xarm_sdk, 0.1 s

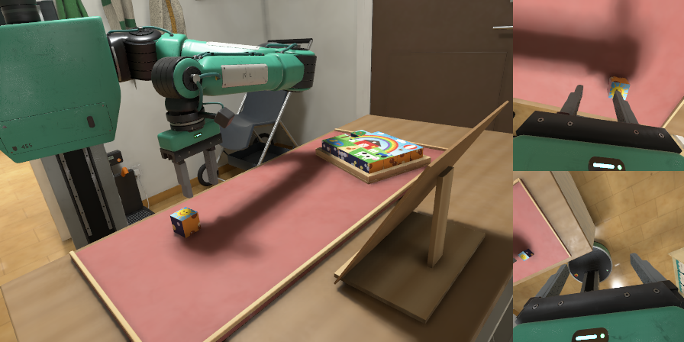R 515 -199 330, 0 0 -100, 0 -100 0, 110. L 463 230 94, 0 1 -100, 33 -94 -1, 54. Base. Camera 1077 72 385, -83 38 -41, 46 88 -11
right.set_servo_cartesian([514.8, -199.2, 330.2, 179.9, 0.1, -0.1])
right.set_gripper_position(850)
left.set_servo_cartesian([463.5, 230.1, 93.5, -179.4, -0.3, 19.3])
left.set_gripper_position(418)
base.move(0.0, 0.0, 0.0)

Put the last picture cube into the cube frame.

right.set_servo_cartesian([515.0, -200.2, 329.9, 179.9, 0.1, 0.0])
left.set_servo_cartesian([471.1, 186.9, 89.6, -179.8, -0.4, 21.3])
